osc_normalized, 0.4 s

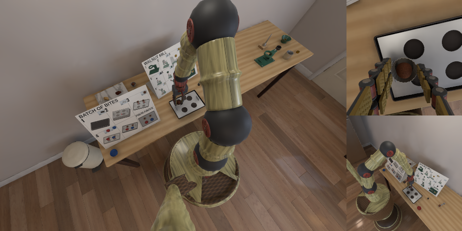R 452 -89 86, 0 1 -100, -14 -99 -1, 43. Base. Camera 30 164 931, 36 -18 -91, -44 -90 0

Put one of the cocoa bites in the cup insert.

[0.104, -0.129, -0.011, 0.000, 0.000, 0.000, 0.35, 0.000, 0.000, 0.000]
